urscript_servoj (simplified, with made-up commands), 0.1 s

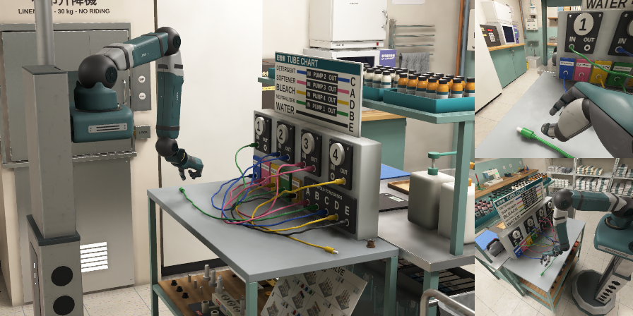R joints -34 70 117 -59 53, 453 310 72, 6 62 -78, 99 -10 -1, 11, tips 15 29 124, 15 65 125, 7 43 74. Torso joints 880. Camera -392 -2022 707, 40 89 -22, 91 -41 0
servoj([-0.5952, 1.2253, 2.0489, -1.0266, 0.9327])
rq_move(227)
set_thumb([0.015, 0.029, 0.124])
set_index([0.015, 0.065, 0.125])
set_middle([0.007, 0.043, 0.074])
set_torso([0.880])

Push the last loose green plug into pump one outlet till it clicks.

servoj([-0.6265, 1.2928, 1.9922, -1.0455, 0.9285])
set_thumb([0.015, 0.028, 0.125])
